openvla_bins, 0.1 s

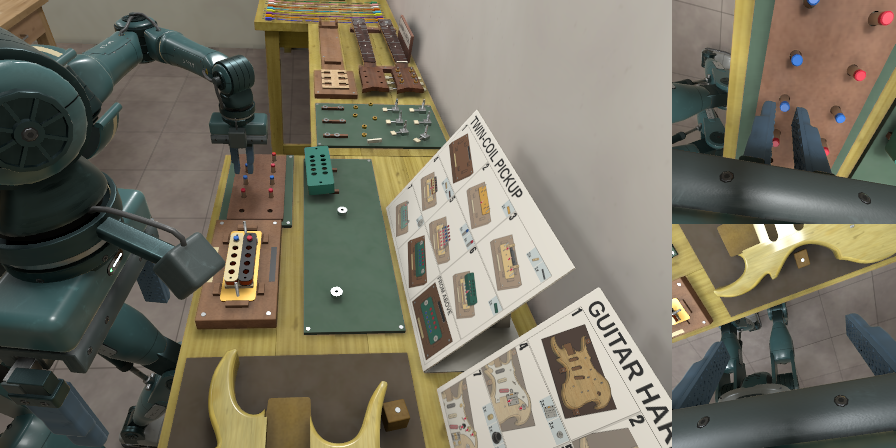R -163 99 334, -5 73 68, -7 68 -73, 110. L -201 -124 940, -6 73 68, 100 0 8, 17. Base. Camera 1471, 5 -73 -68

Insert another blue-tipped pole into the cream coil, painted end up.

128 128 128 128 128 128 255 128 132 131 128 129 129 40 128 128 128
